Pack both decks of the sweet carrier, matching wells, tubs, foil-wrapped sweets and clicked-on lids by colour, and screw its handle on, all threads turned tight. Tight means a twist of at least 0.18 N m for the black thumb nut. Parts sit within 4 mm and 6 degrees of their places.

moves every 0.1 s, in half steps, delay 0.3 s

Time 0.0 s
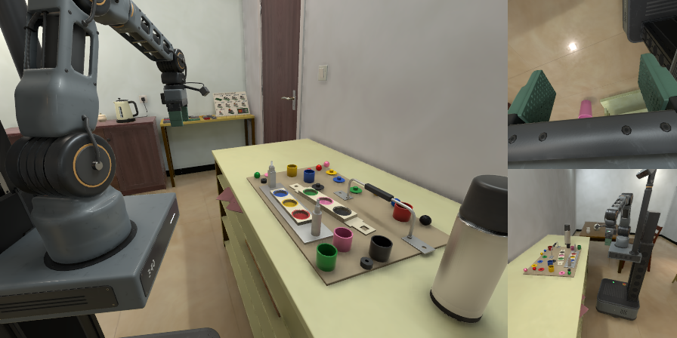C523 R433537456500600500509500400094e420462377

hold
B500500502
B500500507
B500500515
B500500524
B500500531
B500500538
R497500500 B500500544
B500500551
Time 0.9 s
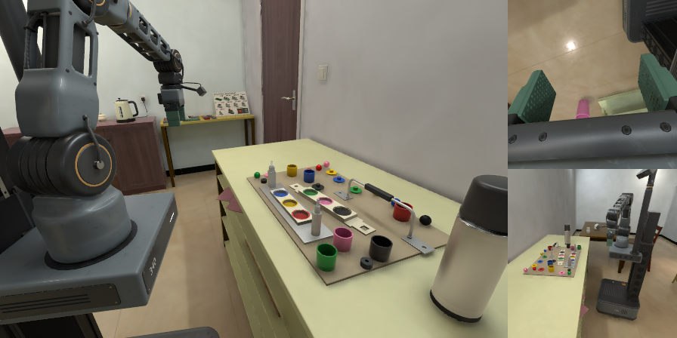C523 R429537457500600500513500401094e418462378

B500500557
B500500562
B500500566
B500500572
B500500576
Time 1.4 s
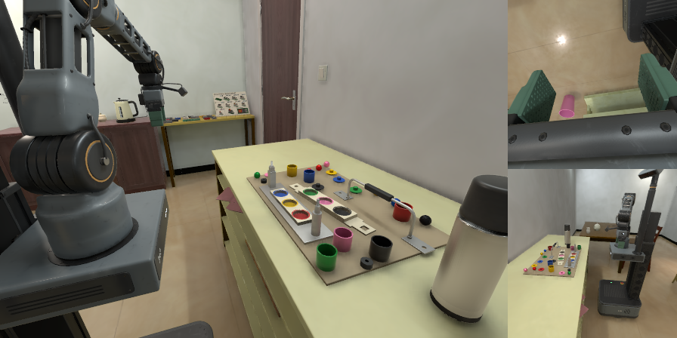C523 R410537461500600500529500404094e413462380

B500500580
B500500582
B500500585
B500500587
R499500499 B500500588
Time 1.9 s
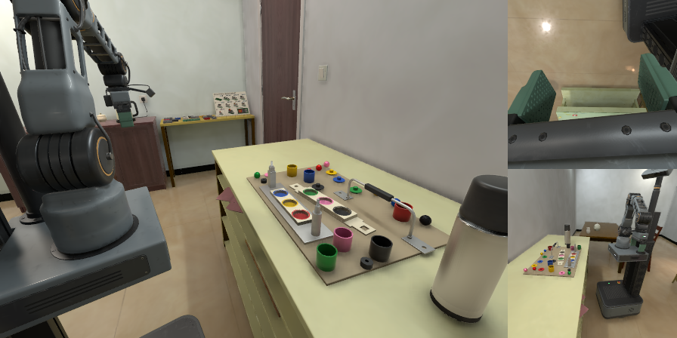C523 R380537459500600500553500415094e404462383

B500500587
B500500587
B500500586
B500500584
B500500582
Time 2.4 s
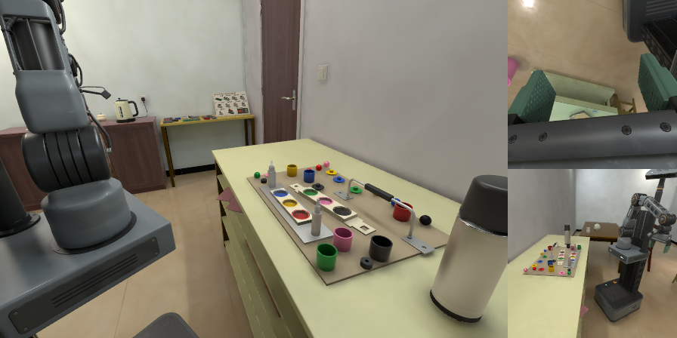C523 R346537447500600500577500436094e393462382

B500500579
B500500576
B500500570
R501498501 B500500566
B500500560
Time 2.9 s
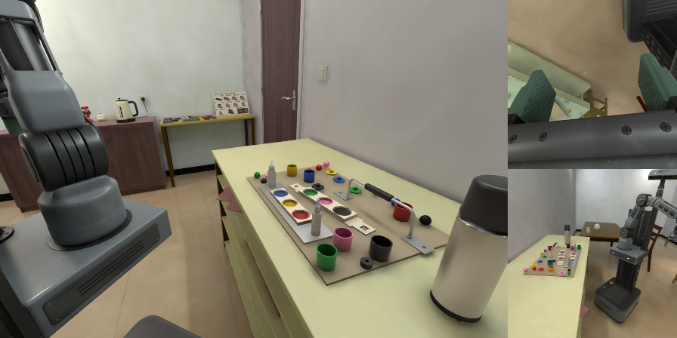C523 R318537427500600500592500462094e383462379

B500500554
B500500548
B500500542
R501500501 B500500535
B500500527
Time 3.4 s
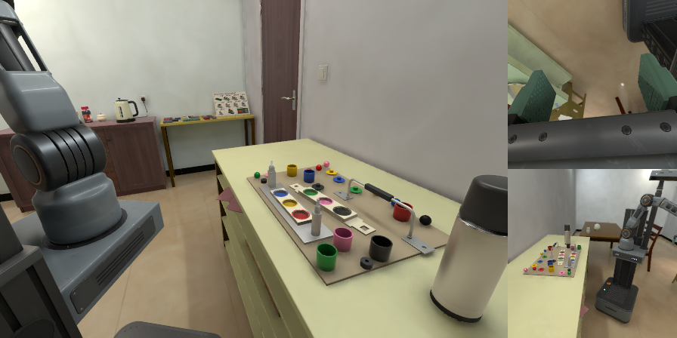C523 R302537406500600500599500485094e376462374

B500500519
B500500512
R500500503 B501500505
B510500501
B524500500
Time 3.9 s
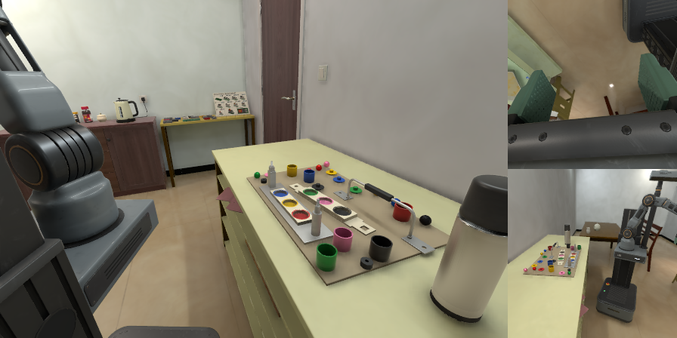C523 R296537394500600500600500496094e373462371

B539500499
B547500499
B545500499
R501500499 B534500500
B518500500
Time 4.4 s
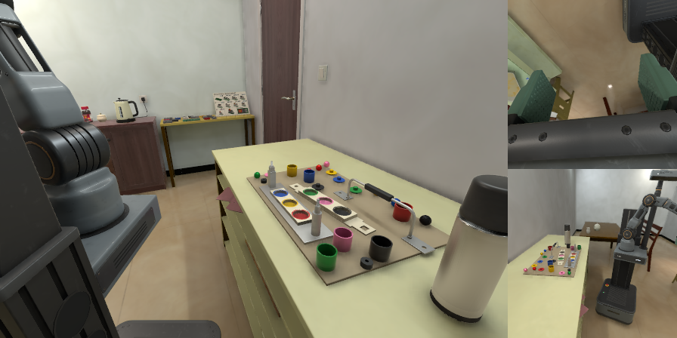C523 R296537402500600500600500497094e373462380

B505500497
B501500491
B502500481
B505500472
R500500503 B506500463
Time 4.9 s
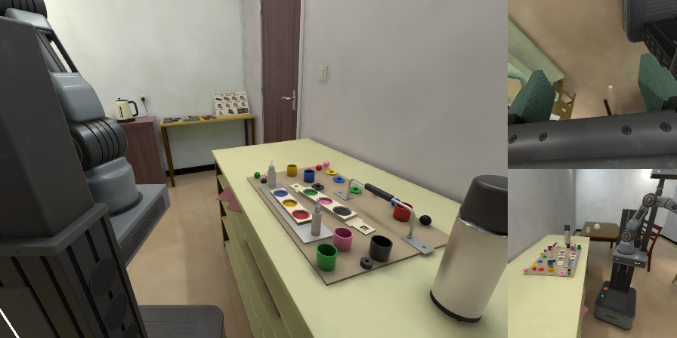C523 R297537417500600500600500497094e374462394

B508500456
B509499449
R501500501 B510499442
B511499437
B513499432
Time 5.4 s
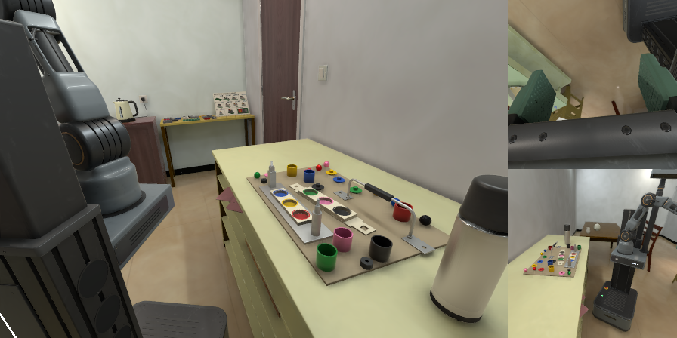C523 R302537430500600500599500487094e377462400

R501500501 B514499427
B514499422
B514499419
B515499417
B516499415
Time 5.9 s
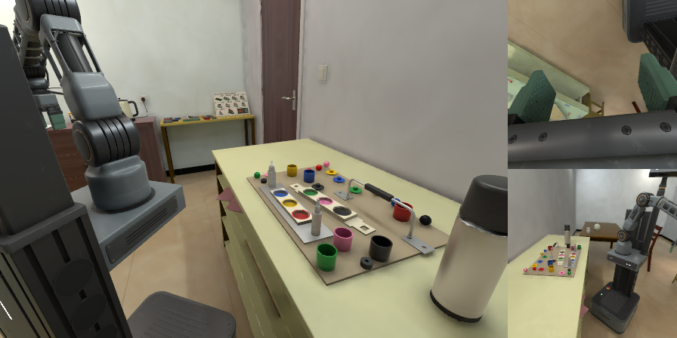C523 R320537458500600500593500464094e385462411

B516499414
B516499413
B515498415
B515498417
B514499420
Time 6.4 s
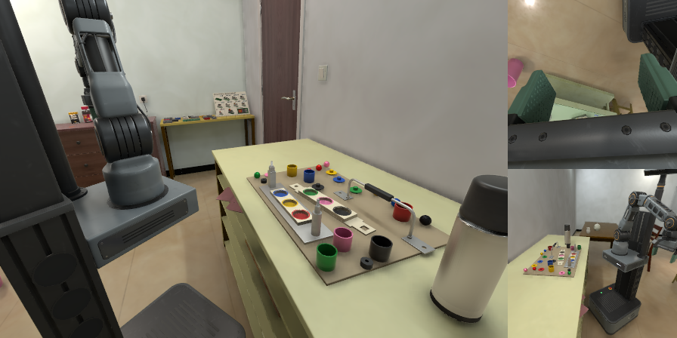C523 R351537486500600500578500437094e399462421

B514499425
B513499429
B512499433
B511499439
B510499446
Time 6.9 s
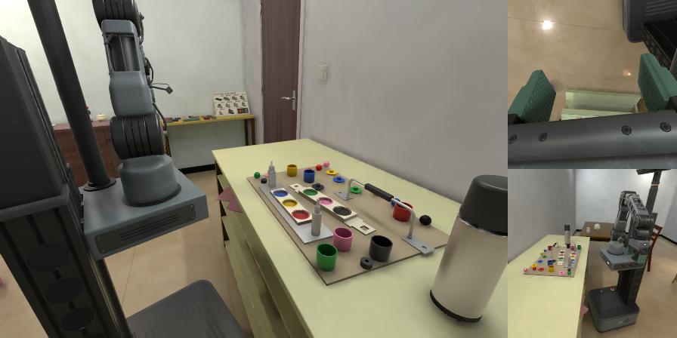C523 R389537503500600500556500417094e415462427

B509499453
B507499461
B506499469
R497500500 B504499477
B503499485
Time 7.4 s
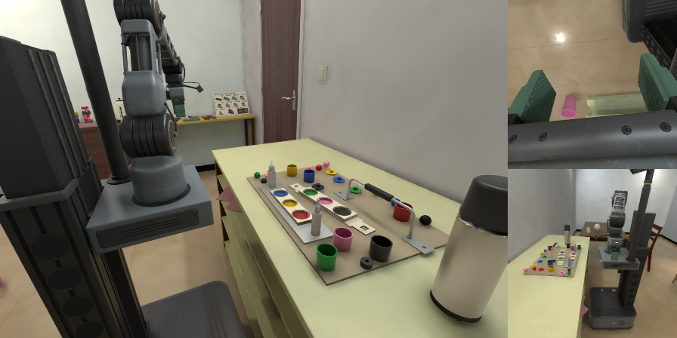C523 R419537508500600500537500407094e428462428

R497500500 B501499493
hold
hold
B504500501
B514500503
